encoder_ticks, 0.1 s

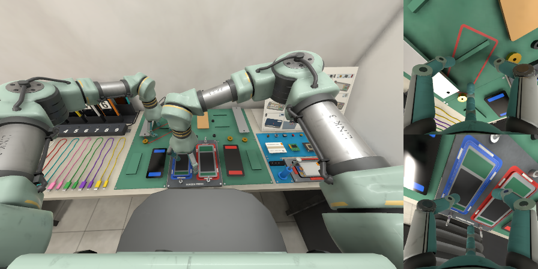R joints 102 3 -105 105 -108 87 -18, 392 62 58, 0 0 -100, 4 -100 0, 87, tips 0 -32 147, 45 26 146, -61 35 147. L joints 96 32 -109 78 -104 86 -71, 583 207 23, 0 -7 -100, 1 -100 7, 70, tips 0 46 147, 36 -21 146, -36 -21 146. Torso joints 287. Base. Head 0 48. Camera 106 1 517, 67 0 -75, 0 -100 0
3204,2082,848,3244,820,3036,1842,87,0,-32,147,45,26,146,-61,35,147,3135,2416,803,2938,865,3023,1237,70,0,46,147,36,-21,146,-36,-21,146,287,0,0,2048,2048,2594

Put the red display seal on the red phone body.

3204,2081,848,3243,820,3036,1842,87,0,-32,147,45,26,146,-61,35,147,3146,2417,803,2939,869,3032,1232,67,0,43,147,37,-22,147,-37,-21,147,287,0,0,2048,2048,2594
